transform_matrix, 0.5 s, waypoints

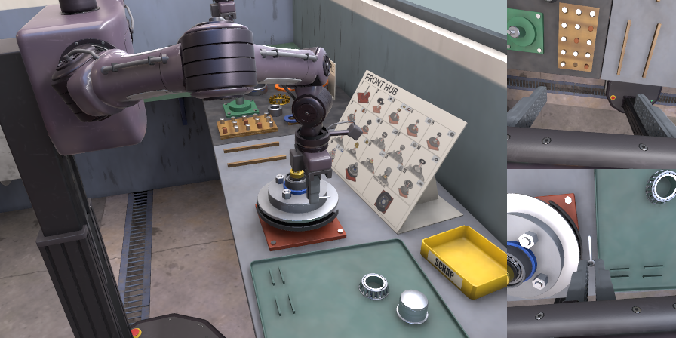R 458 -236 159, 0 0 -100, -3 -100 0, 8. L 403 435 344, 0 0 -100, 0 -100 0, 110. Base. Camera 199 -1010 705, 15 85 -50, 98 -21 -7
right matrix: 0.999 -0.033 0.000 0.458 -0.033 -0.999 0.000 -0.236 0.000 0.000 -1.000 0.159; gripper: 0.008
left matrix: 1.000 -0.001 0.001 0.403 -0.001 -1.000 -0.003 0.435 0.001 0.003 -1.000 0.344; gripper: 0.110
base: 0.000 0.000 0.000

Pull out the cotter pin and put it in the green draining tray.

right matrix: 0.999 -0.033 0.003 0.494 -0.033 -0.999 -0.003 -0.298 0.003 0.002 -1.000 0.085; gripper: 0.006
left matrix: 1.000 -0.001 -0.001 0.403 -0.001 -1.000 -0.003 0.435 -0.001 0.003 -1.000 0.344
